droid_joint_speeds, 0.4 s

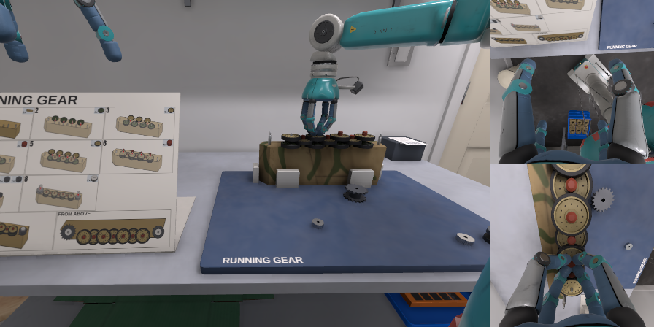R joints 31 90 -27 93 -87 91 99, 400 -550 969, 0 2 -100, -5 100 2, 6, tips 0 -12 121, 9 0 122, 0 8 121, -10 0 122. L joints 110 19 -71 75 -73 97 -10, 415 -51 1112, 0 0 -100, 0 -100 0, 126, tips 0 73 123, 73 0 123, 0 -73 123, -73 0 123. Torso joints 445. Base. Head -43 21. Camera 144 -63 1078, 68 -64 -36, -68 -73 0

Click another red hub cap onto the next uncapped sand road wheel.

[-0.01, -0.03, -0.02, -0.02, -0.03, -0.03, -0.01, 1.00, 0.000, 0.000, 0.000, 0.000, 0.000, 0.000, 0.000, 0.000, 0.000, 0.000, 0.000, 0.000, 0.00, -0.01, 0.00, -0.02, 0.00, 0.00, -0.01, 0.00, 0.000, 0.000, 0.000, 0.000, 0.000, 0.000, 0.000, 0.000, 0.000, 0.000, 0.000, 0.000, -0.001, 0.000, 0.000, 0.000, 0.00, 0.00]
